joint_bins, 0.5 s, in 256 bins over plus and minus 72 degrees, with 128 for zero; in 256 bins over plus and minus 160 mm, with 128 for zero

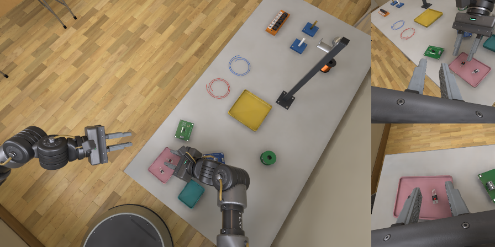R joints 54 7 -64 49 -64 5 -165, 546 43 853, -13 72 -68, 98 18 0, 40. L joints 6 30 -12 129 -48 -43 -153, 497 173 995, 73 -49 -48, -68 -57 -45, 23. Torso joints 834. Camera 461 -78 1713, 25 18 -95, 59 -80 1

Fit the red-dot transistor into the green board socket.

129 129 121 128 133 133 130 93 128 121 125 125 132 120 116 52 127
